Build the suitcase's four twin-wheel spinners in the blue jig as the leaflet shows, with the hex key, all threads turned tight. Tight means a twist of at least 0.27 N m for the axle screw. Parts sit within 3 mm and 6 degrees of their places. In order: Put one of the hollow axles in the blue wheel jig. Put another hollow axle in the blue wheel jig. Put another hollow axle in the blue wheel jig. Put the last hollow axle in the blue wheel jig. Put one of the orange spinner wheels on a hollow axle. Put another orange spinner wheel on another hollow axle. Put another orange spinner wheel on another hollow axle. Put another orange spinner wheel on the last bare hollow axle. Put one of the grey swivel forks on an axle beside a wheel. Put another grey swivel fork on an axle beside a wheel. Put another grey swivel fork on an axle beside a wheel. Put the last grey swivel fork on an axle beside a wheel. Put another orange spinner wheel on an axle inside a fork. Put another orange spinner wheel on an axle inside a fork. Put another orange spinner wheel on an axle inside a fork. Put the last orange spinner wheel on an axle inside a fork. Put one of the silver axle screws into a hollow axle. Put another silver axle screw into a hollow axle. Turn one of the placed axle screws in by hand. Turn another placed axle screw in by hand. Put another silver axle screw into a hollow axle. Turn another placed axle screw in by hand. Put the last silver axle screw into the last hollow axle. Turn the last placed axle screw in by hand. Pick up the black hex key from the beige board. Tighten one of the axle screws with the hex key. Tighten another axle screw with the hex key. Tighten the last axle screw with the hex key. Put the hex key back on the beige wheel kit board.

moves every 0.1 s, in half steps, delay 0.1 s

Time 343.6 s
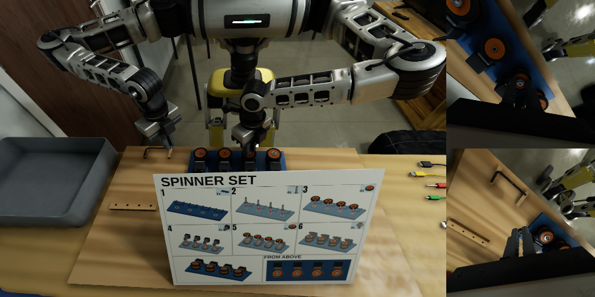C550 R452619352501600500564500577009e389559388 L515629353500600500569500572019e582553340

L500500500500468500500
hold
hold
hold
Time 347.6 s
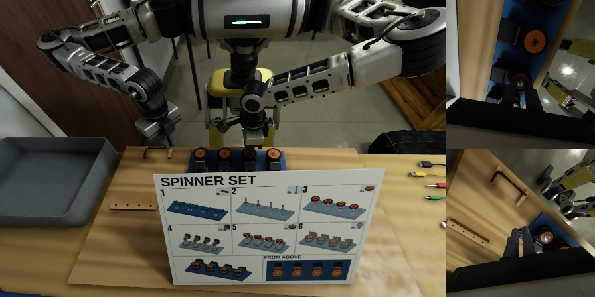C550 R452619352501600500564500577009e389559388 L515630353500600500495500600019e577541340

L499498501501390499500
L499500501501382499500
L500502500500380500500
L501500499500380500500e506504500
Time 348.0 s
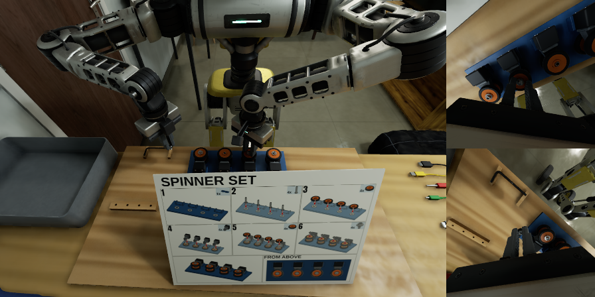C550 R452619352501600500564500577009e389559388 L515630353500600501420500560019e577542340

L500500500500380500500
L500500500500380500500
L500500500500382500500
L500500500501382501500e501504501
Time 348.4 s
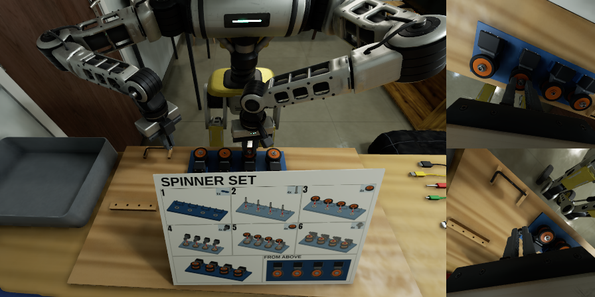C550 R452619352501600500564500577009e389559388 L515630353500600500403500476019e579544340

L500500500500380500500
L500500500501380499500
L500500500501380499500
L500500500500380500500
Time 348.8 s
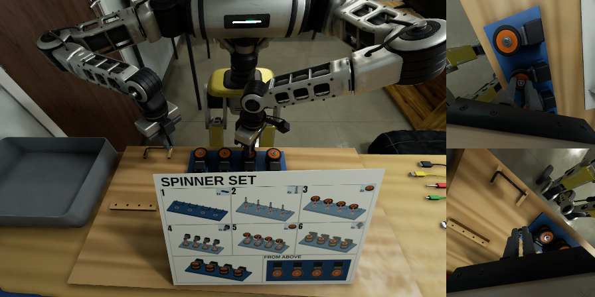C550 R452619352501600500564500577009e389559388 L515630353500600501456500410019e579545340

L500500500500382500500
L500500500500382500500e503506500
L500500500500380500500
L500500500500380500500
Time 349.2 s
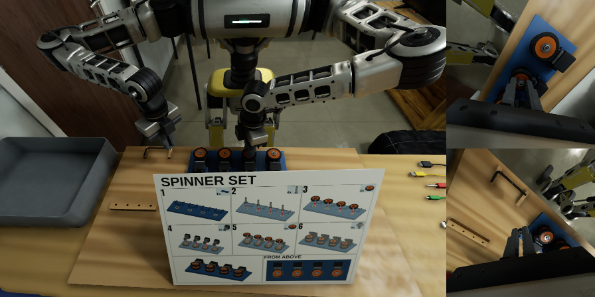C550 R452619352501600500564500577009e389559388 L515630353499600500540500409019e581547340

L500500500501380499500
L500500500501382499500e503510500
L500500500500382500500
L500500500500380500500
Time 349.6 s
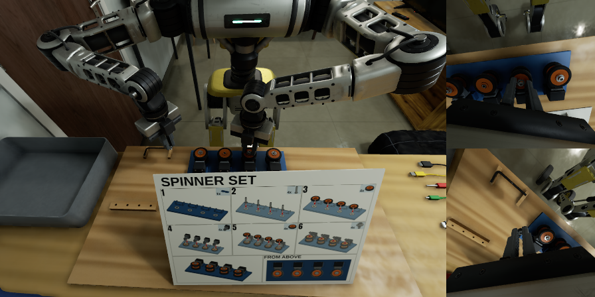C550 R452619352501600500564500577009e389559388 L515630353500600500596500472019e581550340

L500500500500380500500e503510500
L500500500501380499500
L500500500501384499500
L500500500500396500500
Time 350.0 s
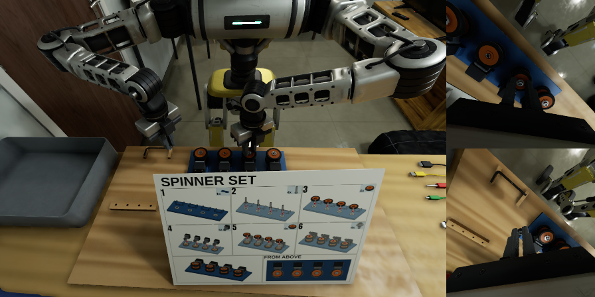C550 R452619352501600500564499577009e389560388 L515629353500600500583500556019e582552340

L500502500500414500500
L500500500500450500500
L500500500500482500500
hold
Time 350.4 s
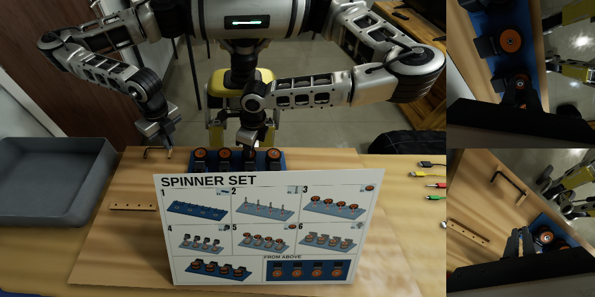C550 R452619352501600500564500577009e389559388 L515630353500600500545500589019e583555340

hold
L500500500500534500489e496488499
L500500500500570500500
L500500500500598500500
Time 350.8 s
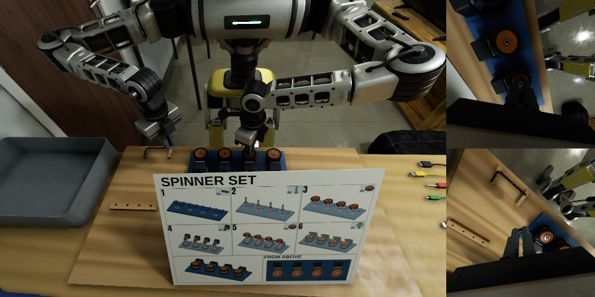C550 R452619352501600500564500577009e389559388 L515630353500600500558500581009e583555340

L500500500500612500500
L499500499500618500497e496486499
L499500499499618501505
L500500500499620501500
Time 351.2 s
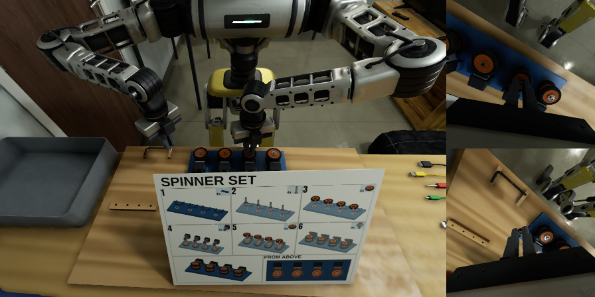C550 R452619352501600500564500577009e389559388 L515630353500600500599500514009e582552340

L500500500499620501500e494484500
L500500500500620500500
L500500500500620500500
L500500500499618501500e494488500
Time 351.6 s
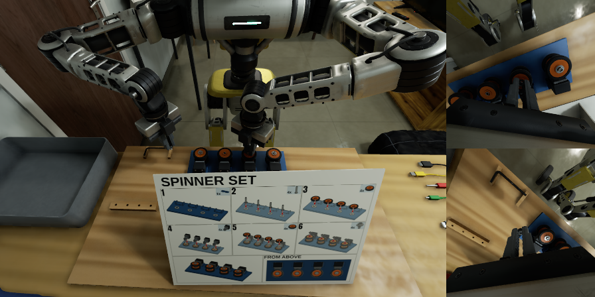C550 R452619352501600500564499577009e389560388 L515630353500600500574500432009e581549340

L500500500499618501500
L500500500500620500500
L500500500500620500500
L500500500499620501500e497486500
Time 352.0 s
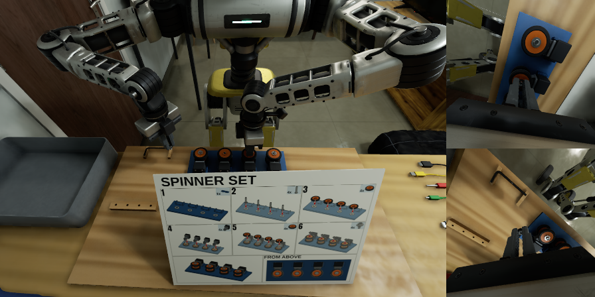C550 R452619352501600500564500577009e389559388 L515630353500600500495500400009e580547340

L500500500499620501500
L499500501500618500500
L500500500500618500500
L500500500500620500500
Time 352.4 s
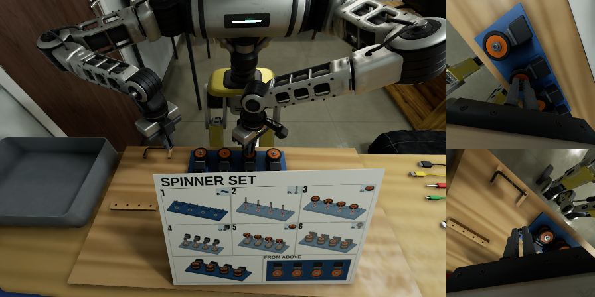C550 R452619352501600500564500577009e389559388 L515630353499600501420500439009e579545340

L500500500499620501500e497488500
L500500500499620501500
L500500500500620500500
L500500500500620500500
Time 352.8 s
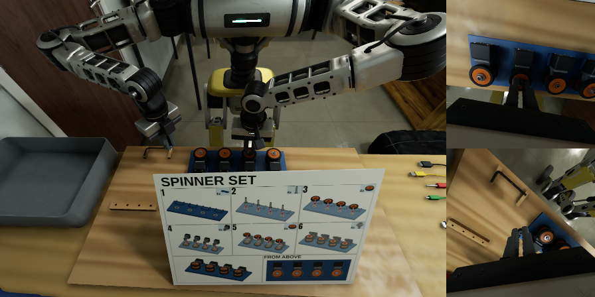C550 R452619352501600500564500577009e389559388 L515630353499600501401499512009e578543340

L500500500499620501500e493490502
L500500500499618501500
L500500500500616500500
L500500500500604500500
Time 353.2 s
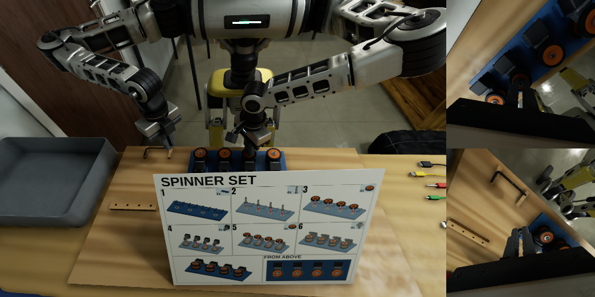C550 R452619352501600500564500577009e389559388 L515630353500600501455499589009e577541340

L500500500499586501500
L500500500499552501500
hold
hold
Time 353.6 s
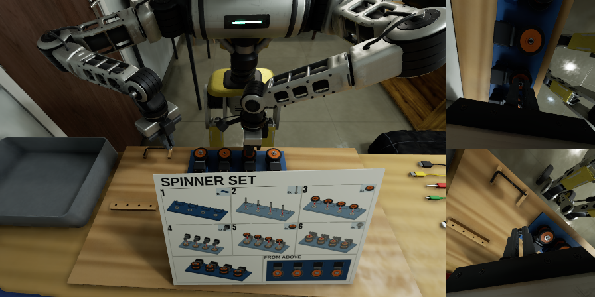C550 R452619352501600500564500577009e389559388 L515630353500600501505499600009e577541340

hold
L500500500500468500510e494496500
L500500500501434499500
L500500500501410499500
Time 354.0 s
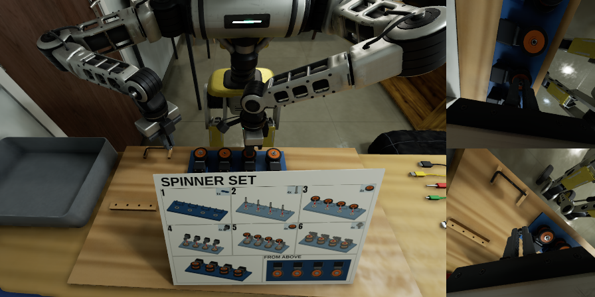C550 R452619352501600500564500577009e389559388 L515630353500600501489499599009e577541340

L500500500500396500500
L500500500500388500500
L499500501501386499500e500504500
L500500500501386499500
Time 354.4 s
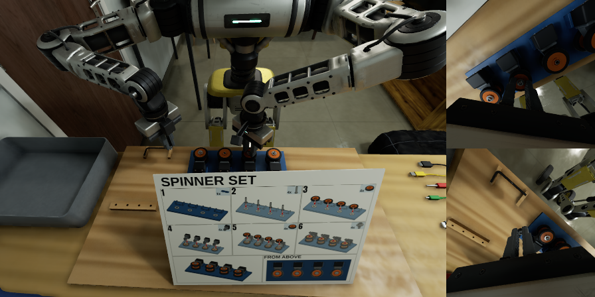C550 R452619352501600500564500577009e389559388 L515630353500600501423499564019e578542340

L500500500500388500500
L500500500500388500500
L500500500500386500500e500504500
L500500500500386500500
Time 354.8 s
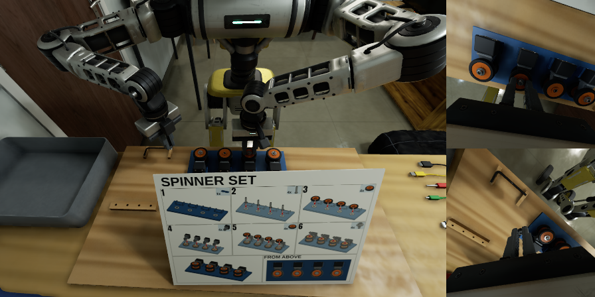C550 R452619352501600500564500577009e389559388 L515630353499600501401500487019e578543340

L500500500500388500500
L500500500503388500500
L500500500501386499500
L500500500500386500500e503504500
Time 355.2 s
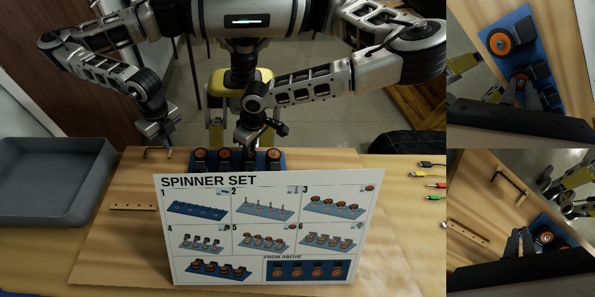C550 R452619352501600500564500577009e389559388 L515630353499600501443500418019e579545340

L500500500500388500500
L500500500500388500500
L500502500501386499500
L500500500501386499500e503510500
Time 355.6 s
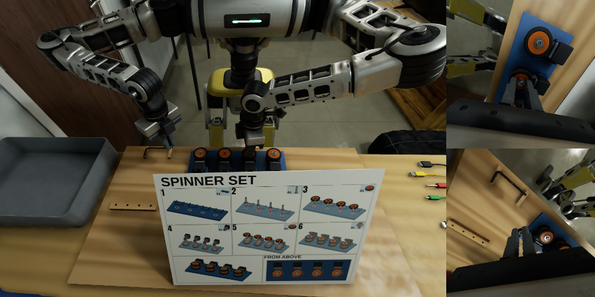C550 R452619352501600500564500577009e389559388 L515630353499600500522500402019e580547340

L500500500500388500500
L500500500500402500500
L500500500500420500500
L500500500500454500500e497498500
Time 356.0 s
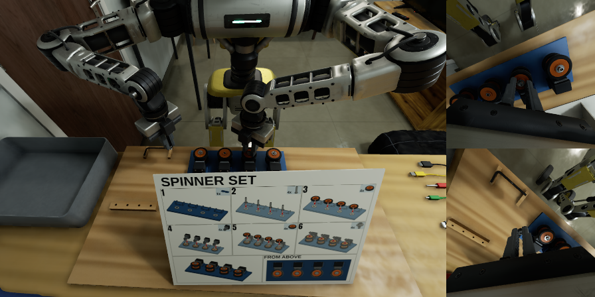C550 R452619352501600500564500577009e389559388 L515630353499600500583500445019e581549340

L500500500500484500500
L500500500
hold
L500500500500506500489
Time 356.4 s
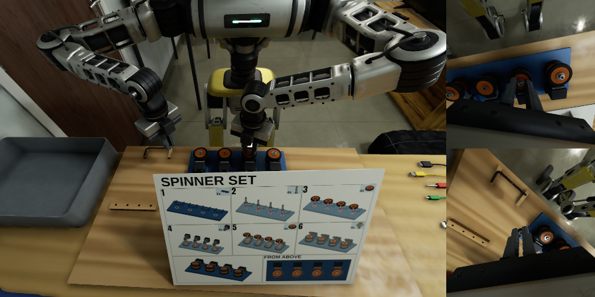C550 R452619352501600500564500577009e389559388 L515630353499600500590500456019e581549340

L500500500500532500500
L500500500500562500500
L500500500499588499497
L500500500497604500500
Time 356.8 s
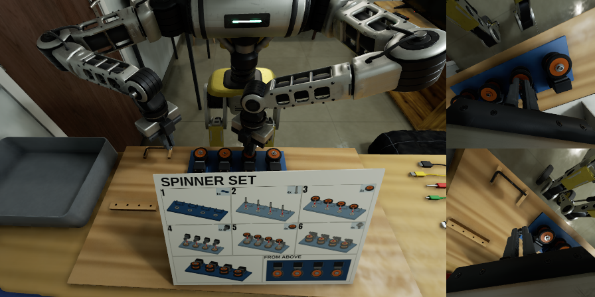C550 R452619352501600500564500577009e389559388 L515630353500600500572500431009e581549340

L500500500499612501500
L500500500500614500500e494488500
L500500500500612500500
L500500500499612501500
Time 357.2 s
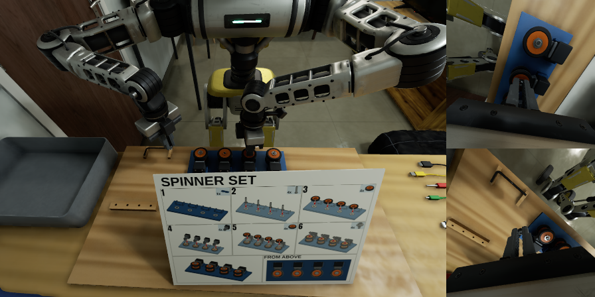C550 R452619352501600500564500577009e389559388 L515630353499600500499500400008e580547340

L500500500499614501500e497488500
L500500500500614500500
L499500499499614499500
L500500500499614501500
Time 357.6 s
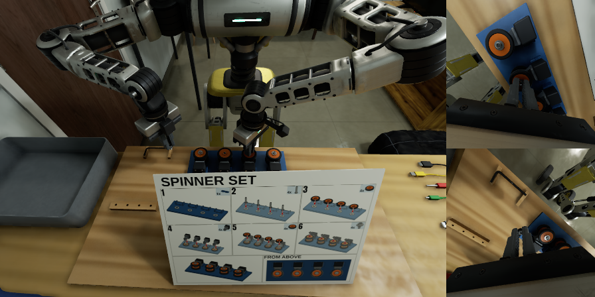C550 R452619352501600500564500577009e389558388 L515630353499600500426499433008e579544340

L499500501499614501500
L500500500499612501500e493488502
L500500500500612500500
L500500500500614500500
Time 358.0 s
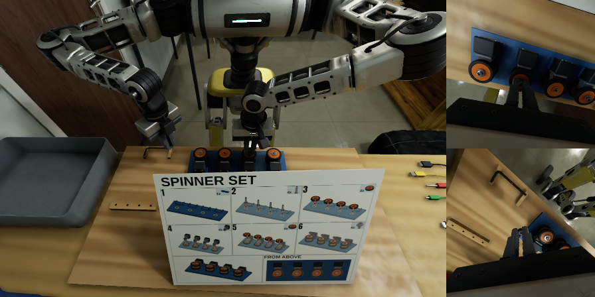C550 R452619352501600500564500577009e389559388 L515630353499600500400499510009e578542340

L500502500499614501505
L500502500499614501500
L500500500499614499500e489490500
L500500500499610499500
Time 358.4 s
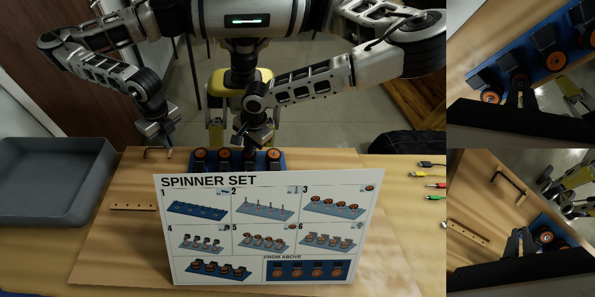C550 R452619352501600500564500577009e389559388 L515630353499600501440499580009e578542340

L500502500500598500500
L500500500500580500500
L500500500500548500500
hold
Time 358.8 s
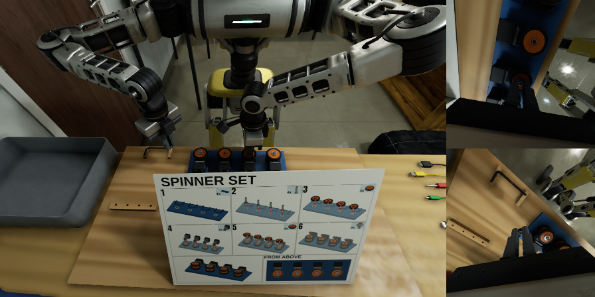C550 R452619352501600500564500577009e389559388 L515630353500600501501499600009e577540340

hold
hold
L500500500500500500513
hold
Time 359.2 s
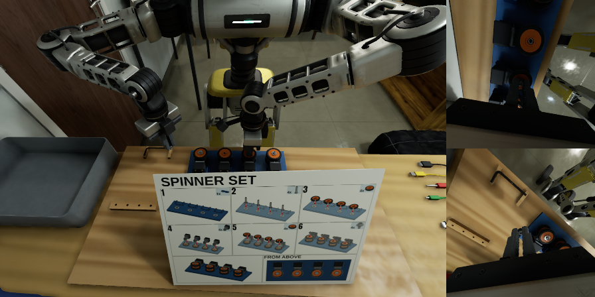C550 R452619352501600500564500577009e389559388 L515630353500600501504499600011e577540340

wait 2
L500498500
L500492500
L503482500500494500500
L511472500500484500500
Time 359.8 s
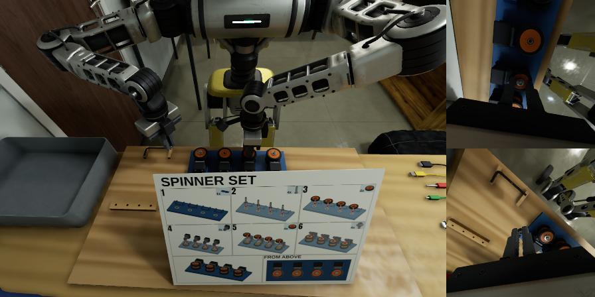C550 R452619352501600500564500577009e389559388 L515629353500600501504499600022e577540340

R507500501500498500500 L523468499500466500500
R518500501500494500500 L537470496500444500500e543474513
R537500501500488500500 L549478494500424500500e553476516
R559502501500480500500 L561488493500408500500e563484520
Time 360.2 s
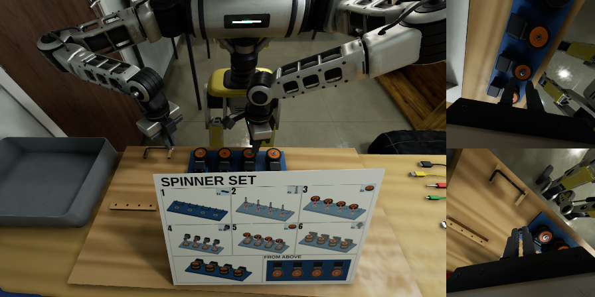C550 R454619352501600500563500578009e390559386 L519623352500600501480499598022e583535342

R584502501499470501500 L565496492503400500500e567490524
R603504500499464501500 L566496490503398500500e572494528
R612506503500462500500 L566496493501398499500e568498530
R610506501500462500500 L566494493500398497500e565498533
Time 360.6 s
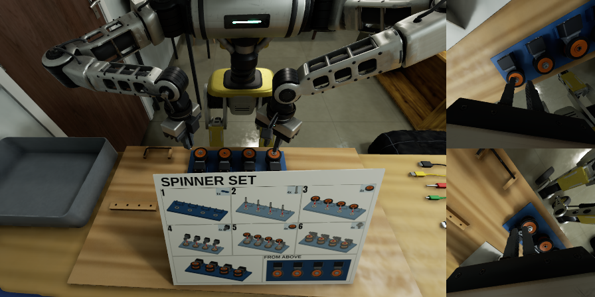C550 R468619352500600500549500587009e401563371 L531621351499600501427498568022e597533347

R596510502499466499500 L566496493501398499500e565500539
R575514501499474499500 L566496493500398500500e570502545
R550516502500484500500 L563496493500404500500e563510547
R526514502501492499500 L555496494501414499500e564526546
